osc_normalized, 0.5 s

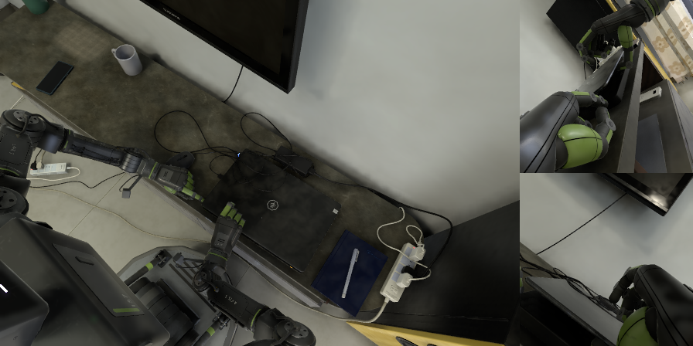R 397 11 49, 69 29 -67, 61 27 74, 28, tips 17 16 109, 17 74 108, 6 44 74, -10 40 66, -21 39 59. L 360 173 -12, 20 -46 -86, -35 79 -50, 0, tips 33 -78 95, 29 -111 121, 5 -40 64, -10 -38 58, -22 -37 55. Camera 257 -230 1029, 28 25 -93, 67 -74 0

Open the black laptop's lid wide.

[0.002, 0.002, 0.044, 0.000, 0.000, 0.000, 0.76, 0.002, 0.013, -0.016, 0.000, 0.000, 0.000, 0.000, 0.000, 0.000, 0.000, 0.000, 0.000, 0.000, 0.000, 0.000, 0.000, 0.003, -0.002, 0.000, 0.000, 0.000, 1.00, 0.000, 0.000, 0.000, -0.002, -0.011, -0.009, 0.000, 0.000, 0.000, 0.000, 0.000, 0.000, 0.000, 0.000, 0.000]
